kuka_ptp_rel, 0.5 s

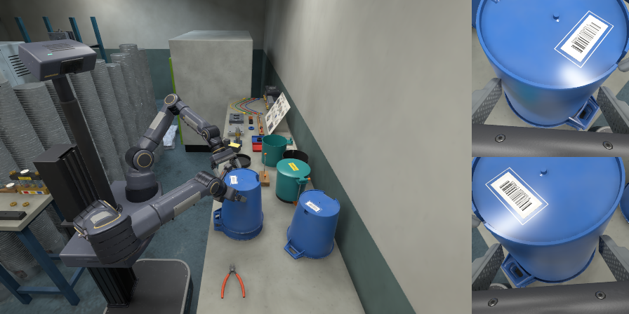R joints 33 47 70 101 122 -40 -4, 534 -27 259, 37 57 -73, 84 -54 0, 107. L joints 45 38 70 107 130 -35 -9, 525 100 261, 44 -53 -73, -77 -64 0, 107. Torso joints 588. Base. Camera 558 -754 908, -1 84 -54, 100 1 0

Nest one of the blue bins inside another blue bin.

R: PTP_REL {A1 -0.08, A2 0.49, A3 -0.89, A4 0.46, A5 -0.78, A6 0.97, A7 0.29}
R: GRIP(103.5)
L: PTP_REL {A1 -0.20, A2 0.57, A3 -0.93, A4 0.32, A5 -0.81, A6 0.84, A7 0.16}
L: GRIP(103.7)
